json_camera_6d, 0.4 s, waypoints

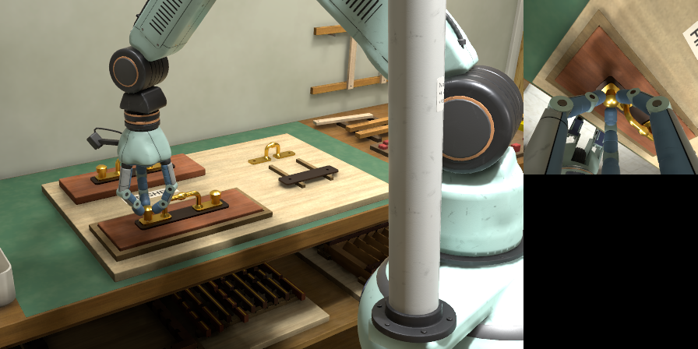R -206 55 1122, -2 92 39, 65 -28 70, 17, tips 0 -16 146, 15 8 146, -14 8 146. Base. Camera 575, 2 -92 -40
{"arm": {"position": [-0.206, 0.055, 1.122], "rotation": [-0.759, -0.272, 0.592, 0.651, -0.285, 0.704], "gripper": 0.017, "thumb": [0.000, -0.016, 0.146], "index": [0.015, 0.008, 0.146], "middle": [-0.014, 0.008, 0.146]}, "base": [0.000, 0.000, 0.000]}

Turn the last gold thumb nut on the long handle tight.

{"arm": {"position": [-0.206, 0.055, 1.122], "rotation": [0.031, -0.396, 0.918, 0.999, 0.033, -0.019], "gripper": 0.002, "thumb": [0.000, -0.009, 0.143], "index": [0.004, 0.003, 0.141], "middle": [-0.004, 0.002, 0.141]}, "base": [0.000, 0.000, 0.000]}
